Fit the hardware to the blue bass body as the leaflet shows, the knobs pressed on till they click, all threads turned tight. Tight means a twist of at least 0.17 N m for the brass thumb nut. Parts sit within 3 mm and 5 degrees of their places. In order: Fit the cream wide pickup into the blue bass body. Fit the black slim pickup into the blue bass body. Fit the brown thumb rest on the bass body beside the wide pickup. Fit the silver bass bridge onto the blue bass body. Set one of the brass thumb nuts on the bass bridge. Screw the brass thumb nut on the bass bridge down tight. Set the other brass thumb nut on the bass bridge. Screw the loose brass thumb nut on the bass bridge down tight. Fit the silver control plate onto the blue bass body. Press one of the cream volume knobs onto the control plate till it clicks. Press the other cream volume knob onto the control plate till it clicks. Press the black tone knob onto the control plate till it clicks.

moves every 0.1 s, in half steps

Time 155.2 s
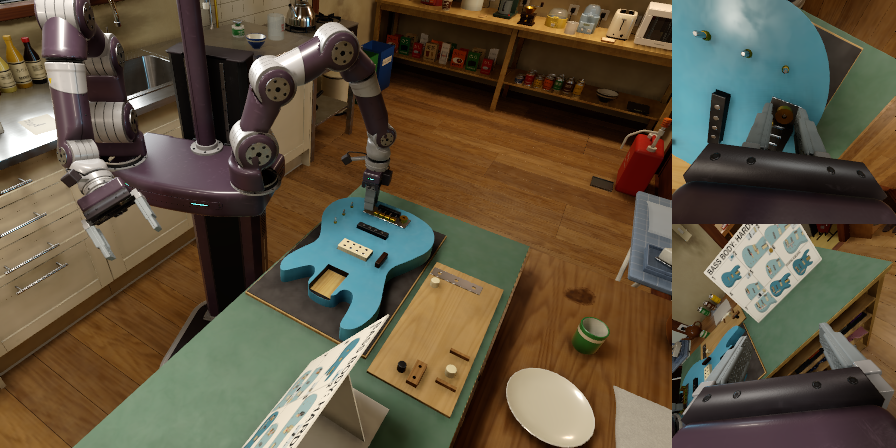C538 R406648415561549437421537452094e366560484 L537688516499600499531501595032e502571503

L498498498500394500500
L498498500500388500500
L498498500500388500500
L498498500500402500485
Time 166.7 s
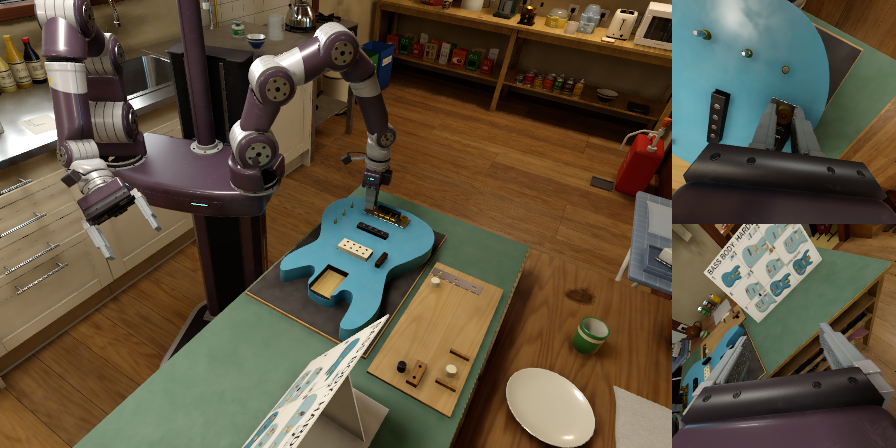C538 R406648415561549437421537452094e366560484 L537688516499600499534501594024e502572504

hold
hold
hold
hold
L498498498498524500500
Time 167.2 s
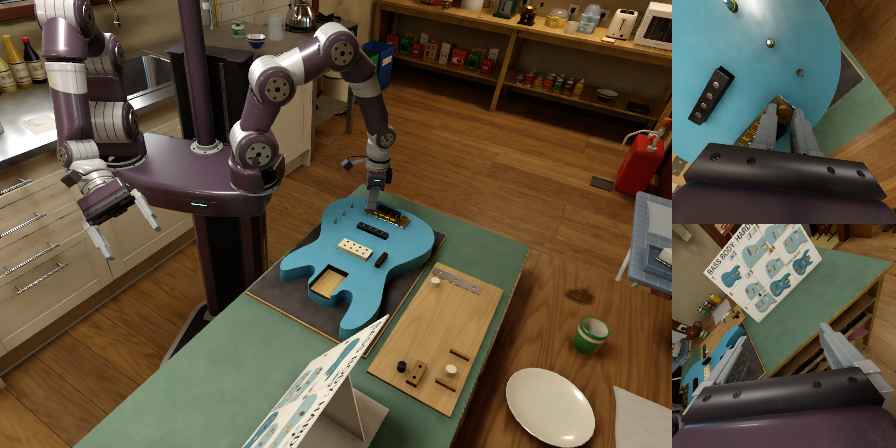C538 R406648415561549437421537452094e366560484 L537688516499600500502500600023e502572503

L498498498498544500500
L498498498500534498500
hold
hold
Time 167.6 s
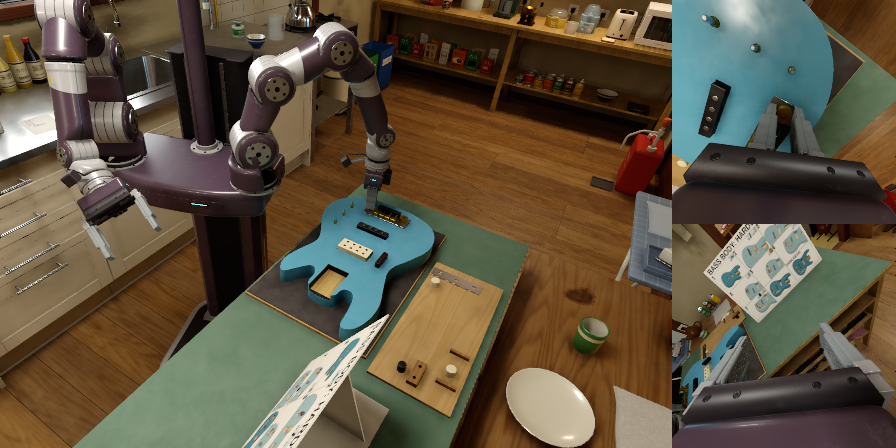C538 R406648415561549437421537452094e366560484 L537688516500600500521500598023e502571503

L498498498500502500510
L498498498500502500507
hold
hold
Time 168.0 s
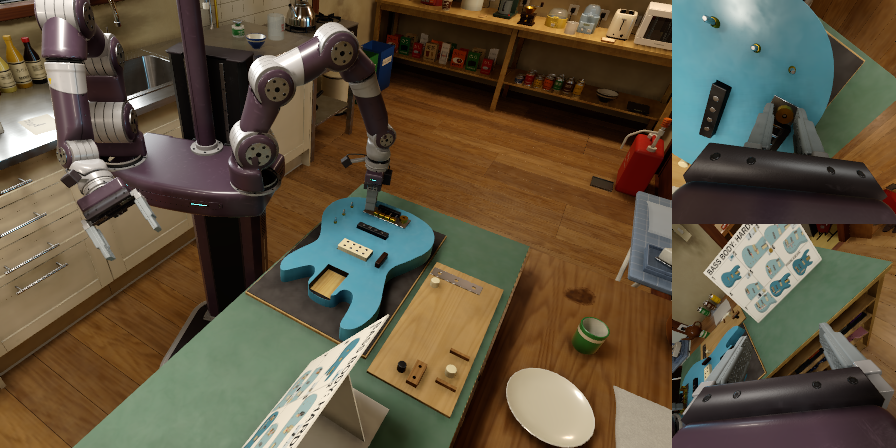C538 R406648414561549437421537452094e366560484 L537688516499600500522500597030e502571503

L498496500
L498480500
L498462498
L503458494498504496500
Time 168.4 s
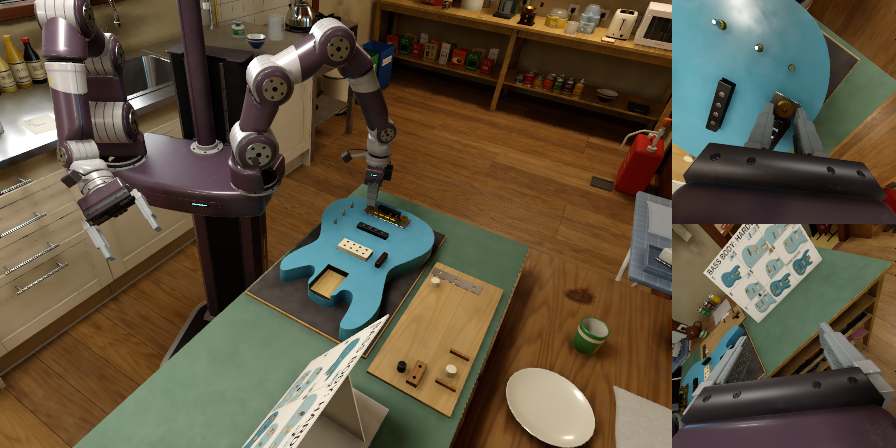C538 R406648415561549437421537452094e366560484 L538682515500600500523500597030e500569502

L513462485497508490500
L538470461495510484500
L558478437494512481518
L571486424494512481500
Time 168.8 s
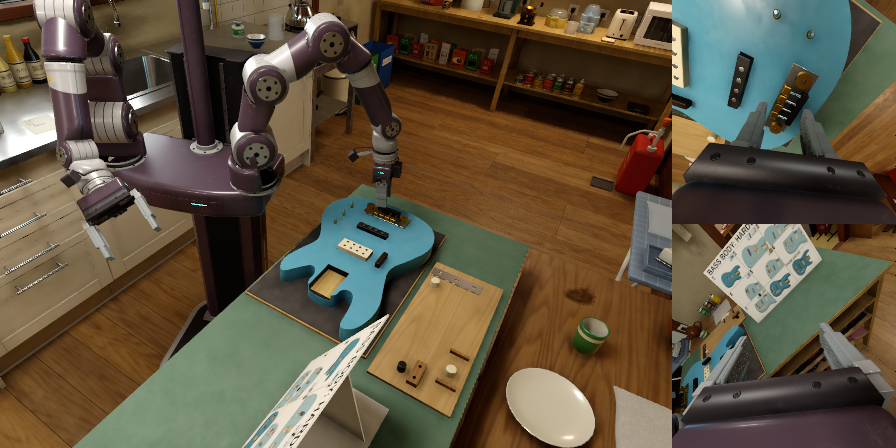C538 R406648415561549437421537452094e366560484 L547677506511599496530500595048e497566498

L575492418494510481500
L575496418494510481500
L576500416491510483500
L576502416491510483500
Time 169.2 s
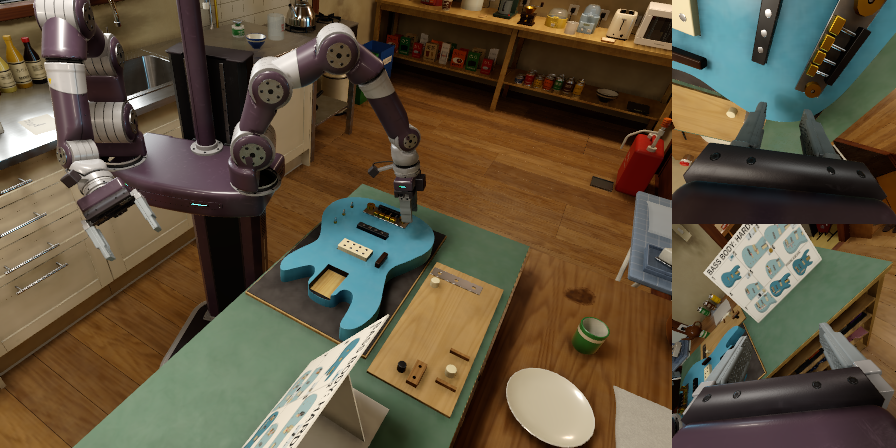C538 R406648414561549437421537452094e366560484 L564677488523597491537500593048e503569491

L576504416491508483500
L576506416491508483500
L574508418491510483500
L574512418491510483500
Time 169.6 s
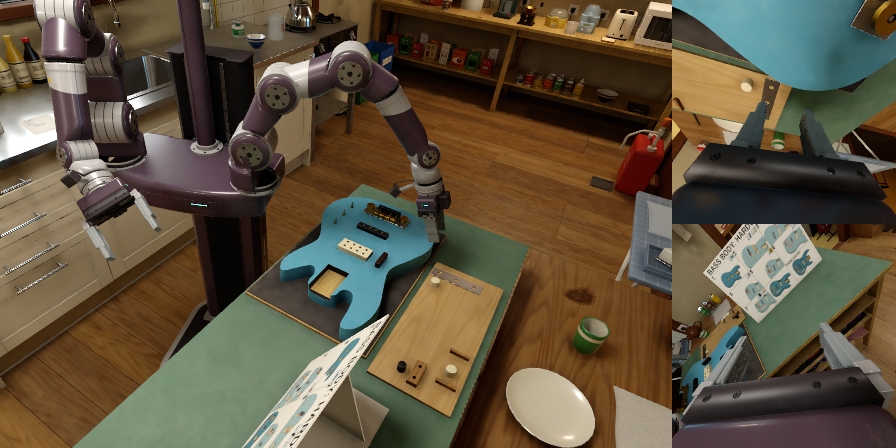C538 R406648414561549437421537452094e366560484 L580679470532593484544500590048e511575484

L574516418491510483500
L567520426490512481500
L556524437488512481500
L536530461489508483500
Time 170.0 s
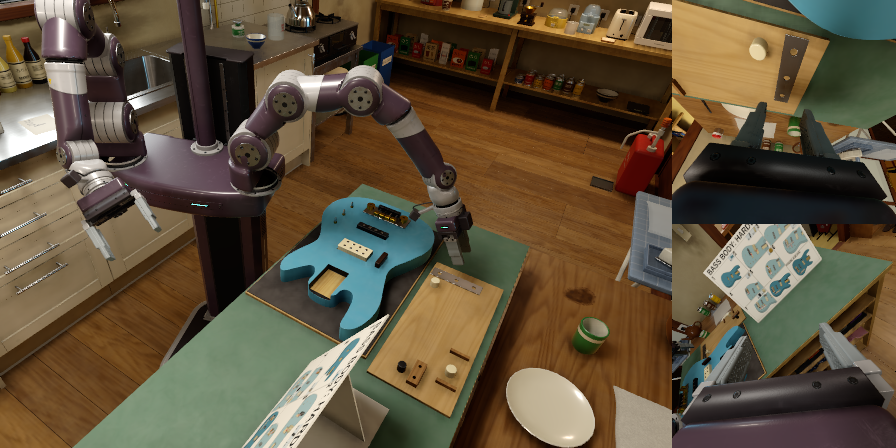C538 R406648414561549438421537452094e366560484 L594684455541588475551500586048e518586478

L516532481493506487500
L505532494
L500530500
L498520502
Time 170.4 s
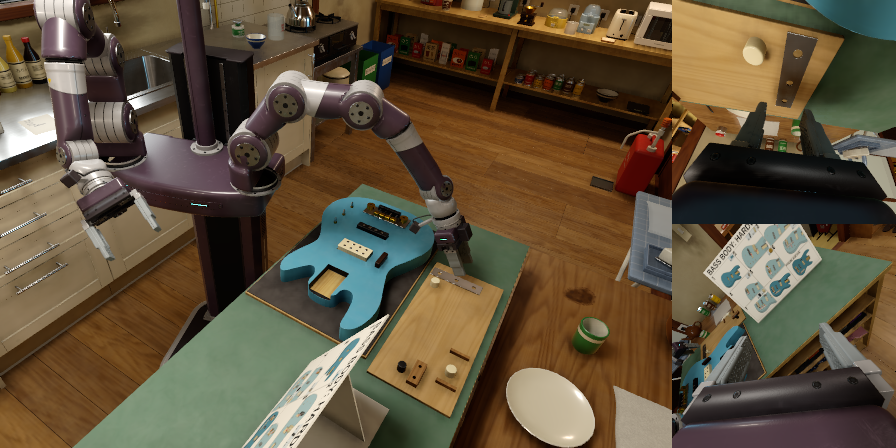C538 R406648414561549437421537452094e366560484 L595691454544585472553500585048e519594477

hold
hold
hold
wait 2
L500498502
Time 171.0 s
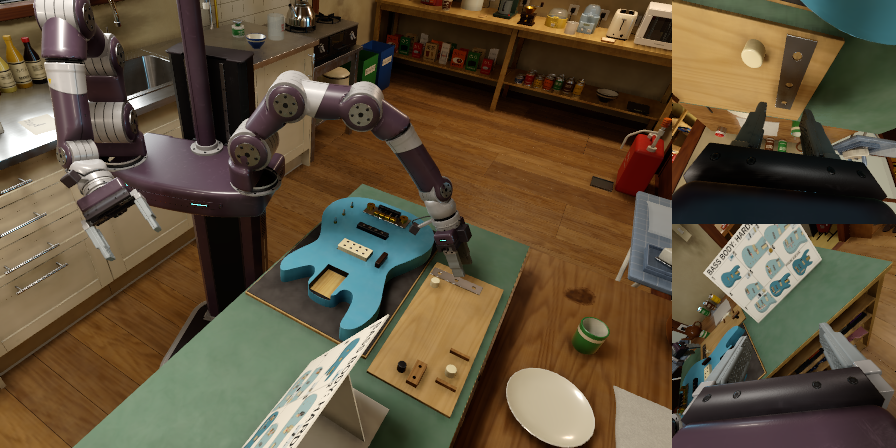C538 R406648414561549437421537452094e366560484 L595691454544585472553500585048e519595478

hold
hold
hold
Re499510516 L500514502
L502530502
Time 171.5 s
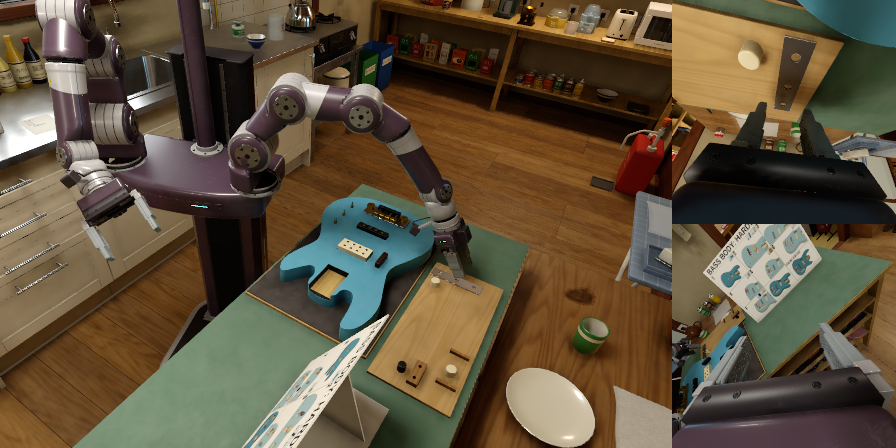C538 R406648414561549437421537452094e366560485 L595694454544585472553500585048e519596478

L500536502
L502528500
L498526500
L498520500
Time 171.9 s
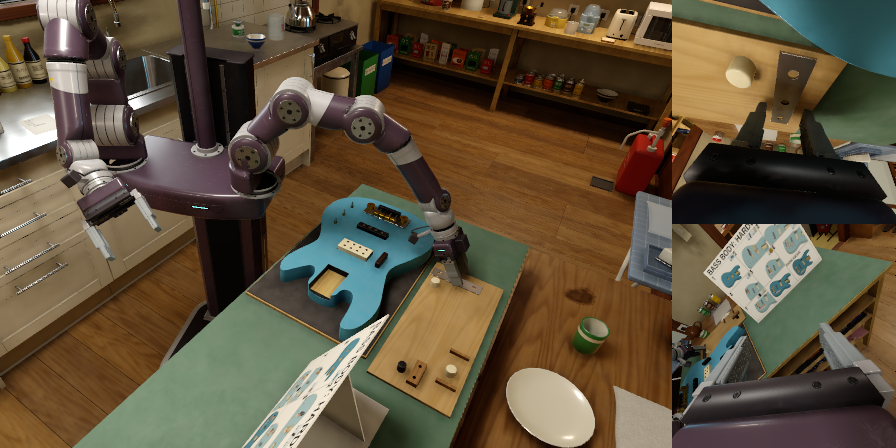C538 R406648414561549437421537452094e366561486 L596700454544585472553500585048e521602478

L498512502
L498502502
hold
hold
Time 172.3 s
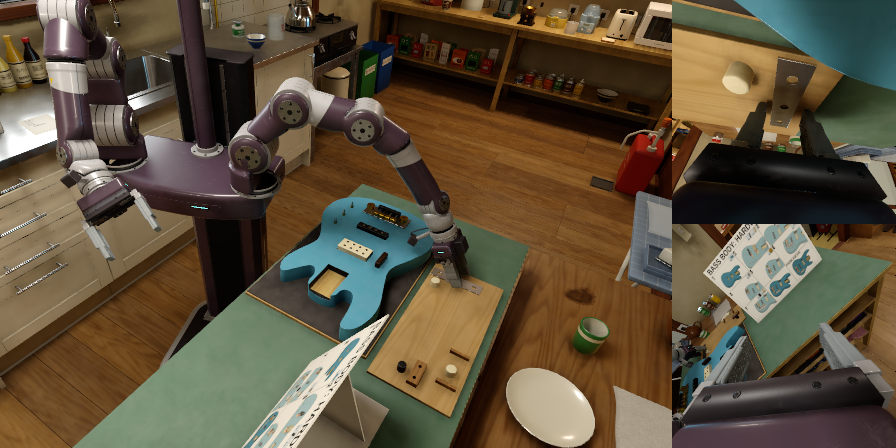C538 R406648414561549437421537452094e366561486 L596701455544585472553500585048e521604478

L498498500500502500460
L498498500500502500460
L498498500500500500469
hold
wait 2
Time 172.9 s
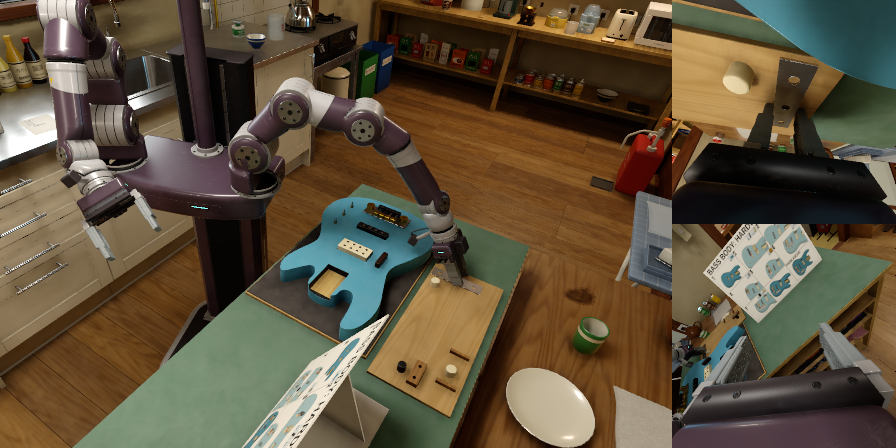C538 R406648414561549437421537452094e366561486 L596702455544585472553500585031e521604478

L498478500
L498456500
L498438502
L498430502
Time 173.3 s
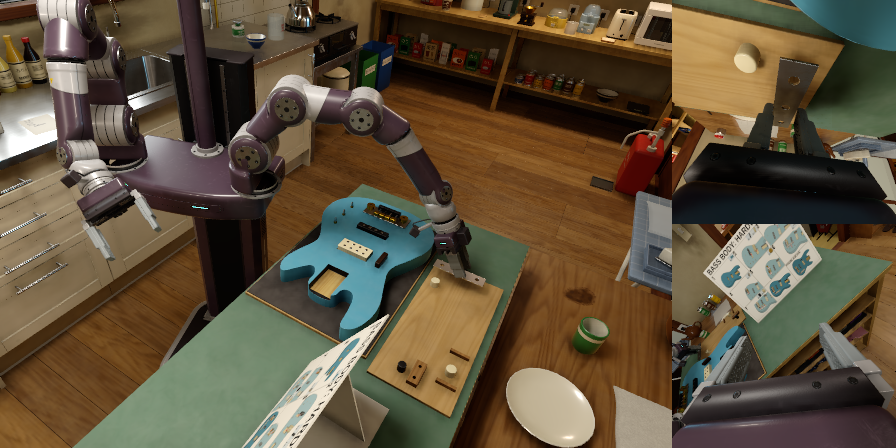C538 R406648414561549437421537452094e366561486 L596692455544585472553500585031e519598478

L500438500
L500456500500498500500
L504470504500490500500
L509476509500482500500
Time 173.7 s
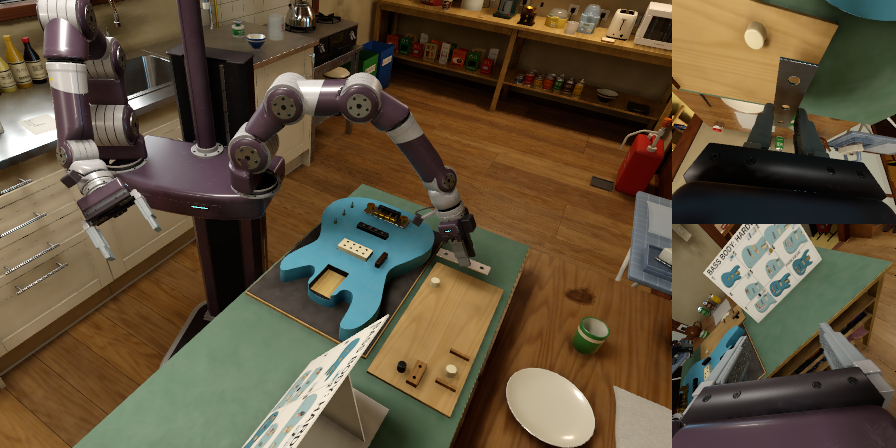C538 R406648414561549437421537452094e366561486 L596684455546585474549500587031e517590478

L518474522500474498500
L525470534500468500500
L526468544500466500500
L523470554500464500500
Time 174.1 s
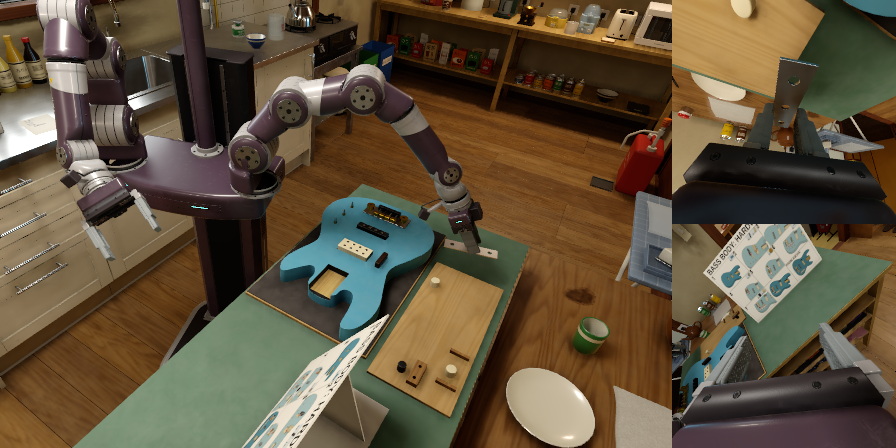C538 R406648414561549438421537452094e366561486 L602678463550585485527500596031e519585478

L517472562500464498500
L508476565500466498500
L497482560502470500500
L489488553502474500500
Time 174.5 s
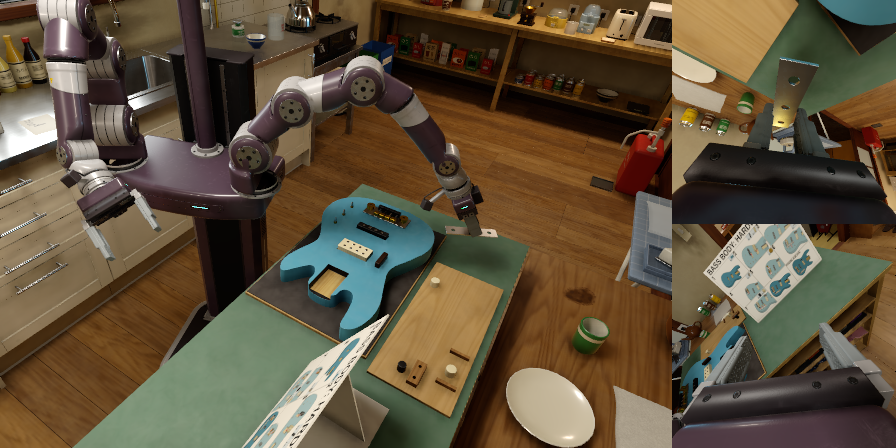C538 R406648414561549437421537452094e366561486 L603674476552585498504500600031e518582481

L486490541500480500500
L487494529500486500500
L491498515
hold
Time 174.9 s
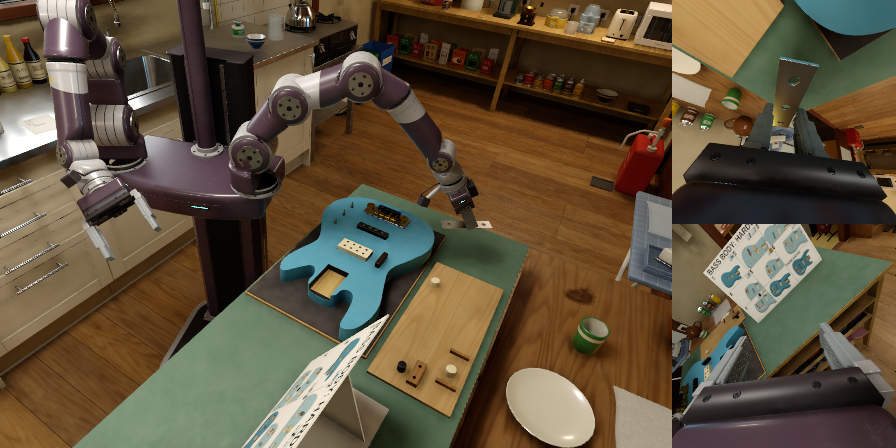C538 R406648414561549437421537452094e366561486 L601673481553585502495500600031e517580483

hold
L498496500
hold
B505496505
L498498500 B514489514
B524481523
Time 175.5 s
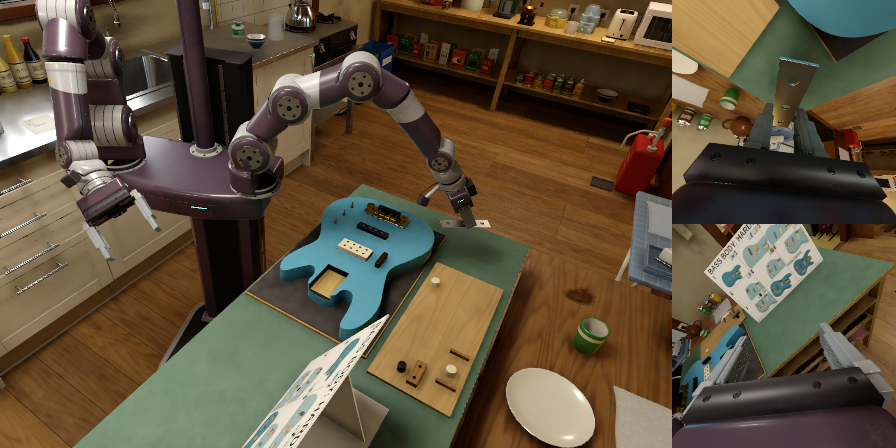C538 R406648413562549438421537450094e364561483 L600674484552585503493500600031e515580483

B533475531
B541469538
B546465543
B550462547
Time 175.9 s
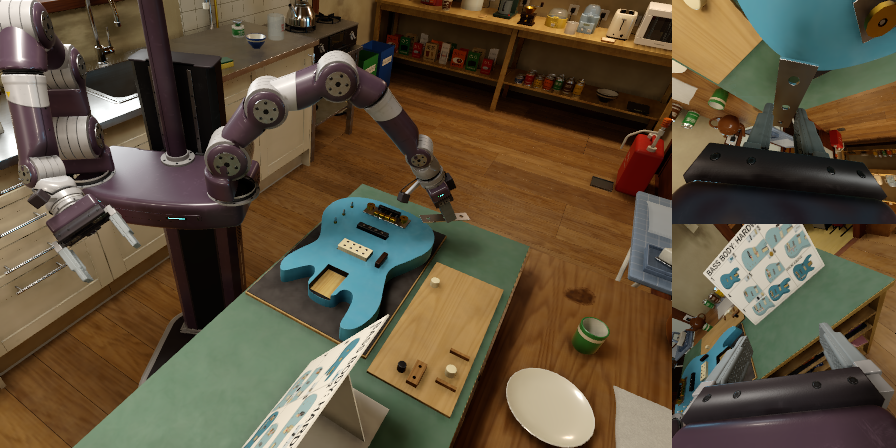C538 R400648398568549446427537442094e352561463 L586673489552585509483500598031e501580480

B551462548
B551462548
B548464545
B543468540
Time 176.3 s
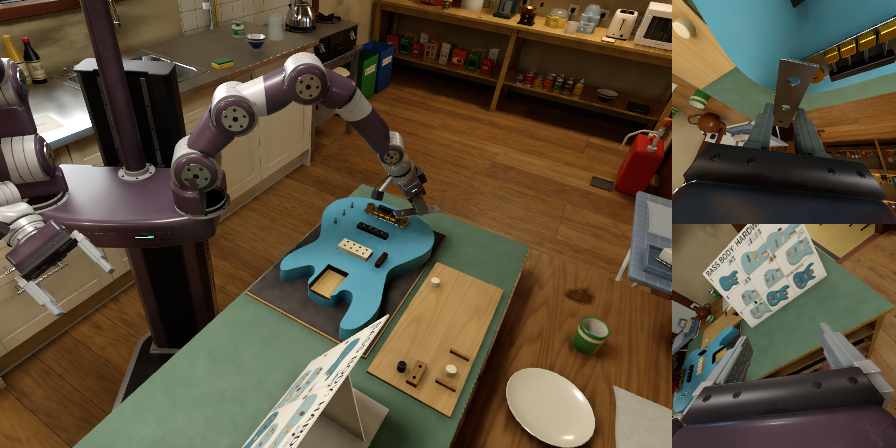C538 R397648378575549456436537432094e339561437 L567673495550585516469500595031e485581474

B536473534
B527479526
B517486517
B508494508
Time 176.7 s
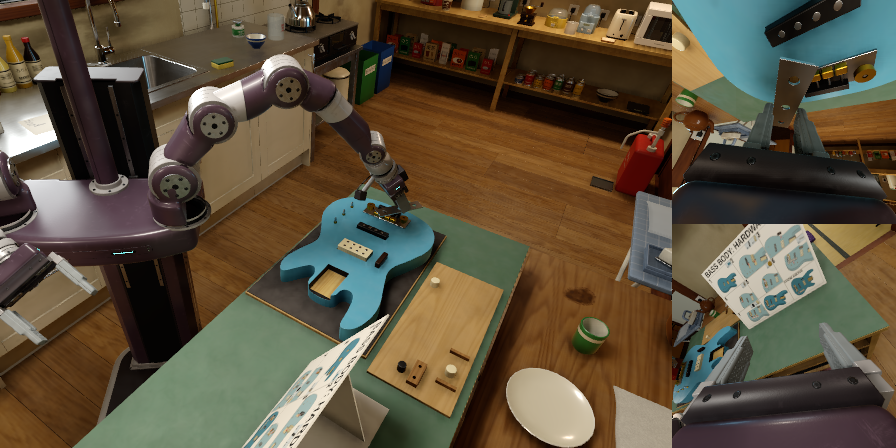C538 R396648367579549462442538428094e334561421 L556673497549585521461500592031e477581470

hold
hold
hold
hold
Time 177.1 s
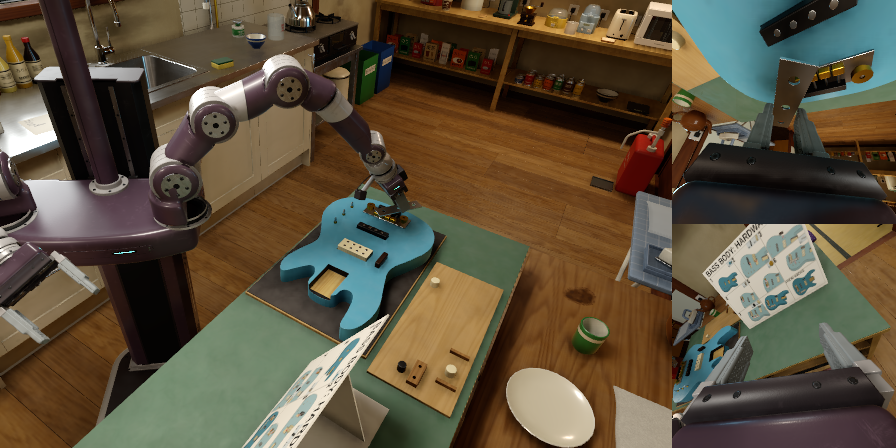C538 R397648367579549463442537427094e334561420 L557673498548585521461500592031e476581470

hold
hold
hold
hold
